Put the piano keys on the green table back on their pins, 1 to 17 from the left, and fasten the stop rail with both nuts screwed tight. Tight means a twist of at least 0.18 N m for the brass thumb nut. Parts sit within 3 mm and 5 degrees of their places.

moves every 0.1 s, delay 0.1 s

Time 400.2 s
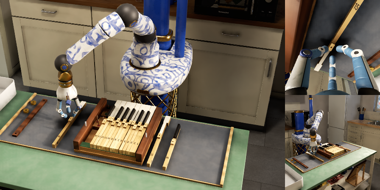C534 R419785639501600501404501529025t500479647i518510647m482510647e484678661

R500501500500500500500
hold
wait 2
R500503500
R500507500
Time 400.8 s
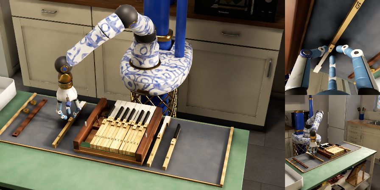C534 R419787639501600501404500529025t500479647i518510647m482510647e483679660

R500511500
R500512501
R499510501
R500507500
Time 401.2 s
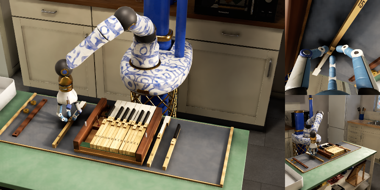C534 R419791639501600501404501529025t500479647i518510647m482510647e482681659

R500504500
hold
hold
Rt500503500i497499500m503499500
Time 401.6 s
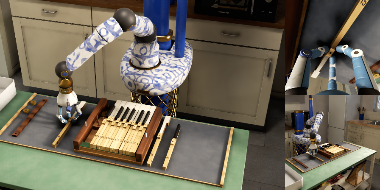C534 R419793639501600501404501529025t500479647i518510647m482510647e481682659

Rt500505500i495498500m504497500
Rt500505500i495497500m505497500
Rt500505500i495497500m505497500
Rt500505498i494496497m505497497
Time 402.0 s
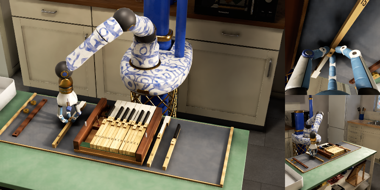C534 R419793639501600501404501529017t500483647i514508648m486508647e481682659

Rt500514492i483490489m516490490
R500499500t500523486i475484480m524484481
R500497500t500524485m521484483
R500494500t500525484i484483485m516484485
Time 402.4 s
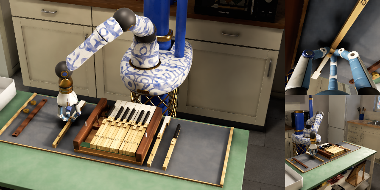C534 R419792639501600501404500529006t500484646i505507643m495507643e481681659

R500489500m516483485
R501485500t500524486i480484482m520484482
R500483500
R500484500
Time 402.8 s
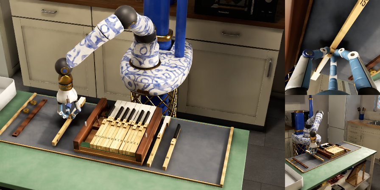C534 R419787639501600501404500529006t500485646i505507643m495507643e483679660

R500488500
R500493500
hold
hold
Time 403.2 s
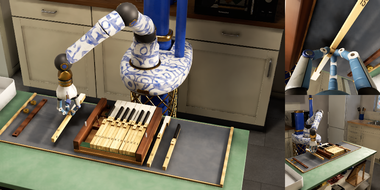C534 R419784639501600501404500529006t500485646i505507643m495507643e484677661

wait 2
R500493500
R502486500
R509476498499500500500
R517471496497500500500e519481511
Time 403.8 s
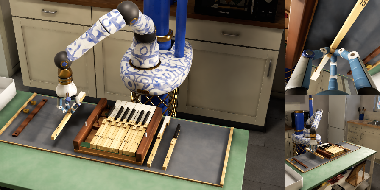C534 R421778639501600500404501529006t500485646i505507643m495507643e486674663

R529473494496500500500
R540479491496500500500
R547488489496500500500
R548495488495500499500
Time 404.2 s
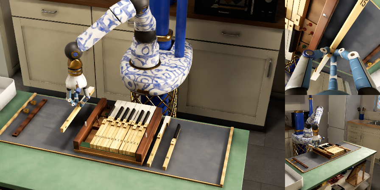C534 R436770635500600494404502529006t500485646i505507643m495507643e498664670

R545500488496500499500
R540503490497500499500
R533506492498500500500
R525507494498500500500
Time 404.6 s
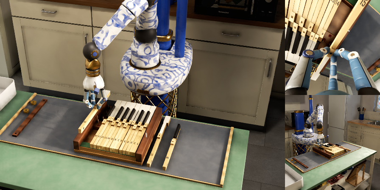C534 R452771631500599489404503529006t500485646i505507643m495507643e506660675

R516508496
R508508498
R503505499
hold
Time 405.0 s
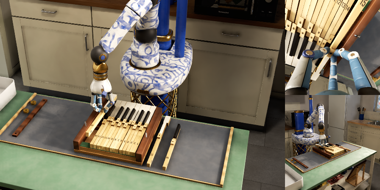C534 R457774630500599488404504529006t500485646i505507643m495507643e508660675

hold
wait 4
R500501501
R500503501
R500505501
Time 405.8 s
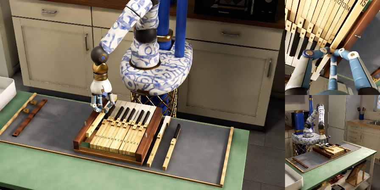C534 R457774630500599488404504529006t500485646i505507643m495507643e508660674

R500505500
R500505500499500500500e500503496
R499505500
R499505500
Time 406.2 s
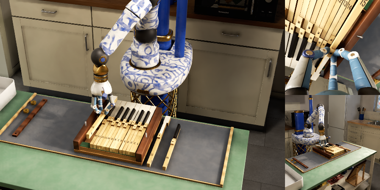C534 R457776630501599488404504529006t500485646i505507643m495507643e508661673

R500505501
R500505500
R500505500
R500505500
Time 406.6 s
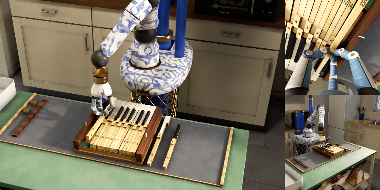C534 R457778630500599488404504529006t500485646i505507643m495507643e507662672

R500505500
R500504500
hold
hold
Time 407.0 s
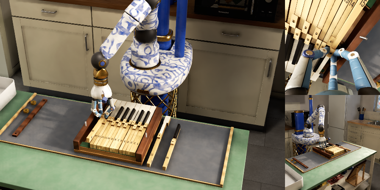C534 R457781630500599488404504529006t500485646i505507643m495507643e507663671

hold
R500500500t500513494i489491492m511491492
Rt500499500i499500500m501500500
Ri501500500m499500500
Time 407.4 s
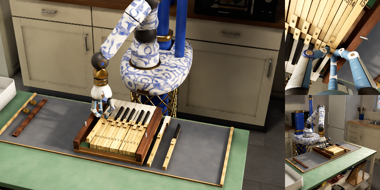C534 R457781630500599488404504529006t500484646i505507643m494507643e506663671

Rt500499500i501501500m499501500
Rt500499499i501501499m499501499
Rt500498499i502501499m498501499
Rt500494499i508503501m492503501
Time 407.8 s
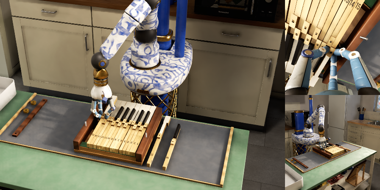C534 R457781630500599488404504529012t500481646i507509644m492509643e506663671

Rt500495501i510503503m490503503
Rt500497501i510502503m491502503
Rm494501502
hold
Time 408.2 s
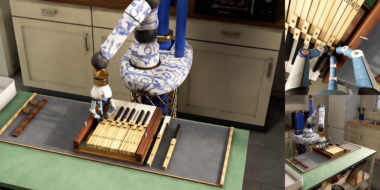C534 R457780630500599487404504529027t500478646i517511646m483511646e506663671

Ri503500501
Rt500498501
Ri503500501
Ri504500501
R501497500t500500501i500499500m500499500
R503490499t500504499i495496498m505496498
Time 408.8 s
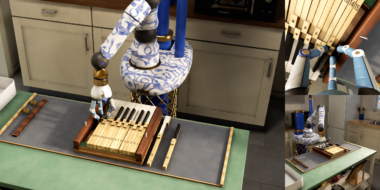C534 R457780630501599487404504529029t500477647i519512647m481512646e507663671

R511484495t500510496i488492494m512493495
R525482489501500500500t500513494i484490492m516491492
R539487484t500509496i489494495m510494495
R549494480502500500500t500493504i509505505m492505505
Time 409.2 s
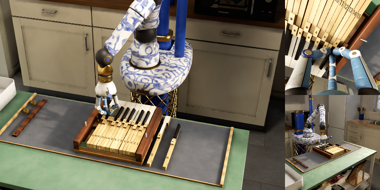C534 R464774627501599488404504529002t500488642i507504641m493504641e511661674

R553498478503500500500t500490505m489507506
R554500478503500500500e533510499
R554500478503500499500e532512499
R554500478503499499500
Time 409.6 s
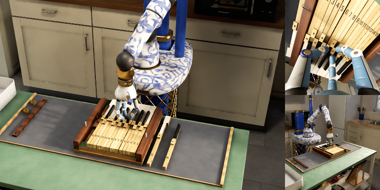C534 R486774618500600492404502529023t500480647i517509646m483510646e524662676

R554500478503500499500
R553500478503500500500
R554500478503500500500
R554500478503500499500
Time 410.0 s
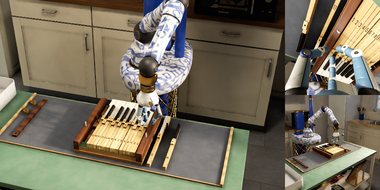C534 R511774608500600498404501529025t500479647i517510647m482510646e538670675

R550504479502500499500
R544511482502500499500
R532519487e515522491
R517525493
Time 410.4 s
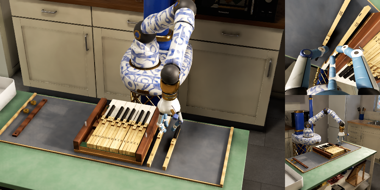C534 R529778601500600501404500529025t500479647i517510647m482510646e545679671

R506525497
R500519500
R499512500
hold
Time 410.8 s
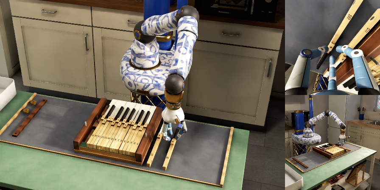C534 R530786600501600501404500529025t500479647i517510647m482510646e546683668

R500501500
hold
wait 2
R500503500
R500507500
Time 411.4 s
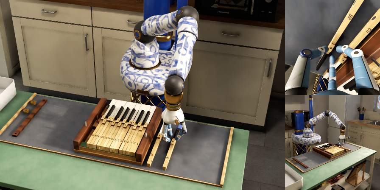C534 R530787600501600501404501529025t500479647i517510647m482510646e546683668

R500511500
R499512500
R499510500
R500507500
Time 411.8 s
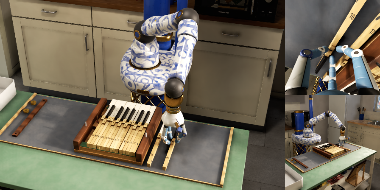C534 R530791600501600501404501529025t500479647i517510647m482510646e546686667

hold
R500501500
Rt500503500i498499500m502499500
Rt500505500i496498500m504498500
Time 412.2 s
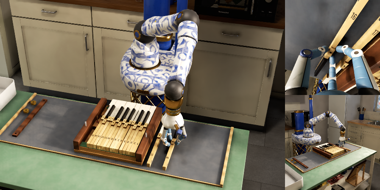C534 R530792600501600501404501529025t500479647i517510647m482510646e546686667

Rt500505500i496498500
Ri495498500m504498500
Rt500505497i494497497m505497497
Rt500515492i484490489m516490490
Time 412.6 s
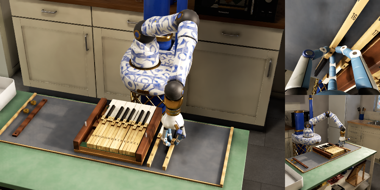C534 R530792600501600501404501529018t500483647i514509647m486509647e546686666

Rt500523486i476484480m525484481
Rt500525485i478483481m523483481
Rt500526484i483483486m516484486
R500497500t500524485i480484483m519484483
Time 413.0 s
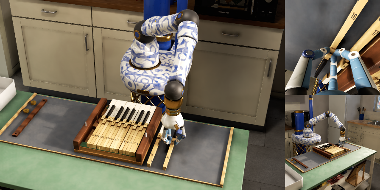C534 R530792600501600501404501529006t500485646i505507642m495508642e546686666

R500494500t500524486
R500489500
R499485500
R499482500
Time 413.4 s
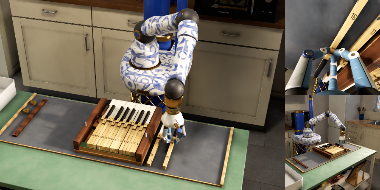C534 R530789600501600501404501529006t500485646i505507642m495508642e546684668

R500483500
R500488500
R500494500
R500498500
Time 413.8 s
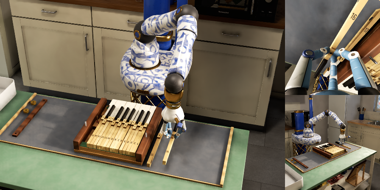C534 R530784600501600501404501529006t500485646i505507642m495508642e546682669

hold
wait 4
R500500501
hold
hold
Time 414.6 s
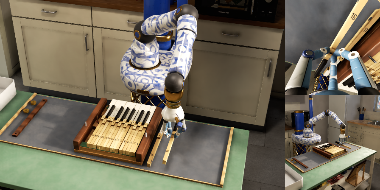C534 R530784600501600501404501529006t500485646i505507642m495508642e546681669

hold
R499492500
R496484501
R487475504499500500500
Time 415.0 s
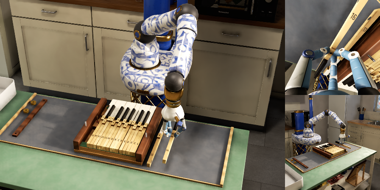C534 R530781600501600501404501529006t500485646i505507642m495508642e545680670

R476470508498500500500
R462473512e486478511
R453482515499500500500e482481507
R447491516498500500500e479483504
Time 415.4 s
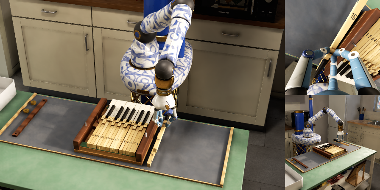C534 R516771605501600498404502529006t500485646i505507642m495508642e539671674

R445496517
R446498518498501500500
R446500518498501500500
R446500518498500500500
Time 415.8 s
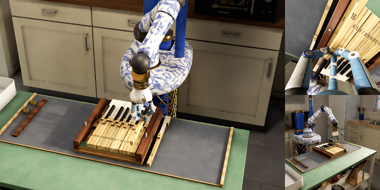C534 R493770612502600495405504529006t500485646i505507642m495508642e528665675

R446500518498500500500
R446500518498500500500e473496496
R446500517498500500500e474498495
R450501516
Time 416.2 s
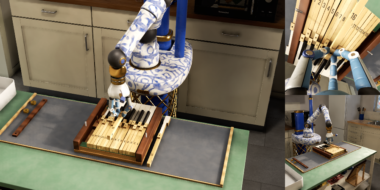C534 R474770618503600492404505529006t500485646i505507642m495508642e520663674

R454502515499501500500
R462505513
R470507510499500500500
R481508506
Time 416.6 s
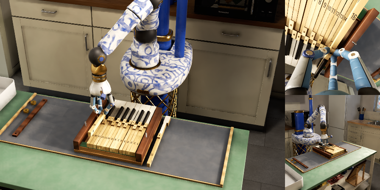C534 R456771624503599490405506530006t500485646i505507642m495508642e509663671

R490508503
R496505501
hold
hold
